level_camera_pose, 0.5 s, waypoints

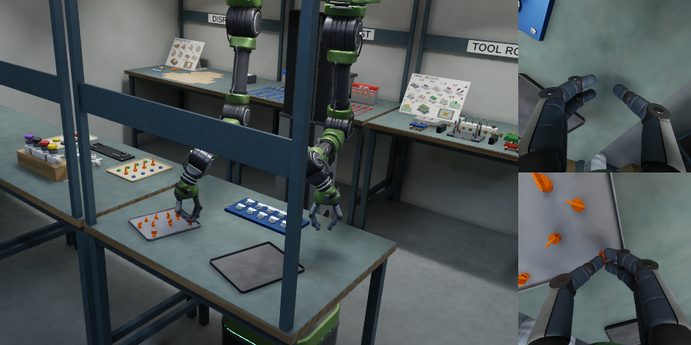R -223 865 1685, 10 99 5, 90 -11 43, 0, tips 0 -8 145, 12 7 147, -12 8 147. L 262 816 1567, 0 100 0, 98 0 -17, 24, tips 0 21 145, 12 -20 147, -12 -20 146. Base. Camera 1727, 2 37 93, 100 -4 0
R444716671510599505590489543000t500500500i500500500m500500500 L566704642500600500598500483024t500500500i500500500m500500500 B500500500

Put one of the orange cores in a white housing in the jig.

R467706675512599501583489555000t500506498i500496499m500495498 Lt500499500i500499500
